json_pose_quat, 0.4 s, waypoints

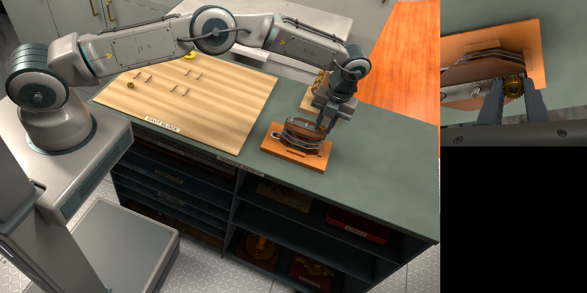R 426 -612 929, -1 0 -100, -12 -99 0, 22. Base. Camera -315 -535 1585, 62 20 -76, 38 -92 7
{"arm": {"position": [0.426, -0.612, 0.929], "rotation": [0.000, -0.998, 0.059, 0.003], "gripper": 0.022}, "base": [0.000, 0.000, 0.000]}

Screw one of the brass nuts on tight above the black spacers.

{"arm": {"rotation": [-0.003, -0.931, 0.366, 0.002], "gripper": 0.033}}
